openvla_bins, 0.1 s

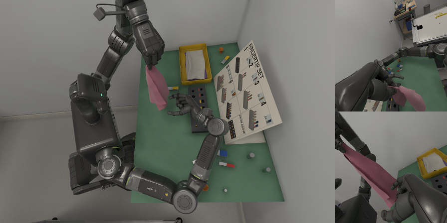R 15 -28 714, -93 7 35, 9 -90 42, 39, tips 15 10 125, 15 84 125, 6 44 74, -10 40 66, -21 39 60. L -64 -162 576, 4 50 86, -51 -73 45, 0, tips 14 -38 125, 17 -52 126, 6 -45 63, -10 -43 56, -22 -42 51. Base. Camera 846, -14 -44 -89

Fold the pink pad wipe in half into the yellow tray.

126 124 119 128 128 128 105 128 128 128 128 128 128 128 128 128 128 128 128 128 128 128 126 123 119 128 128 128 1 128 128 128 128 128 128 128 128 128 128 128 128 128 128 128 128 128 128
